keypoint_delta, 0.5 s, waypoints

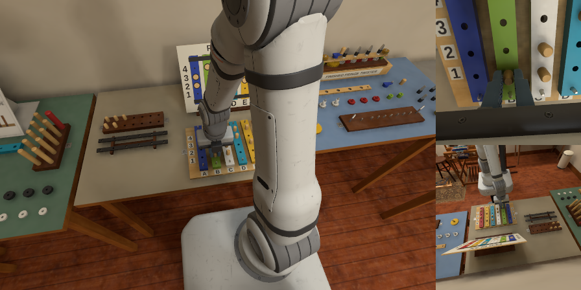R -10 640 391, 0 100 2, 99 0 16, 15. Base. Camera 675, 0 83 55, 100 0 0

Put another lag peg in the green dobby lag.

R497484501491500498508500501 B500500500
